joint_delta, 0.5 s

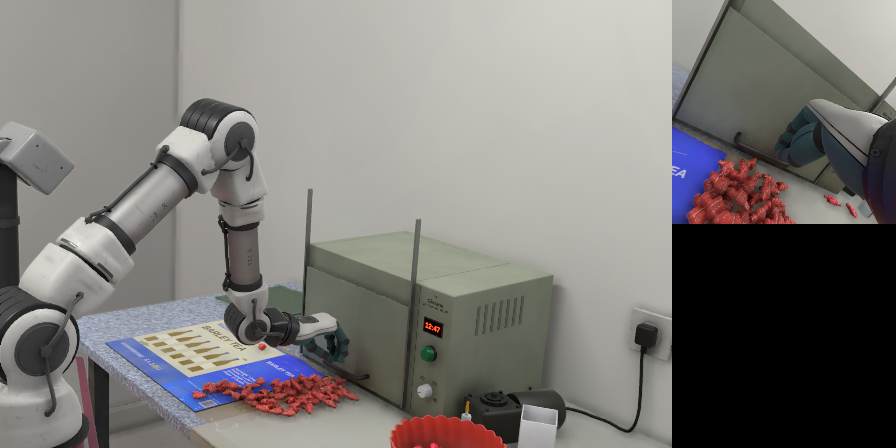R joints -23 45 9 123 20 -60 -8, 854 196 81, 52 16 -84, 82 17 54, 0, tips 14 42 124, 21 51 126, 4 49 125, -12 51 121. Camera 287 -1230 693, 36 91 -21, 93 -35 6

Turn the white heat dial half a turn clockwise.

R503488515572590367556500t500504500i500497499m500499500r500500500
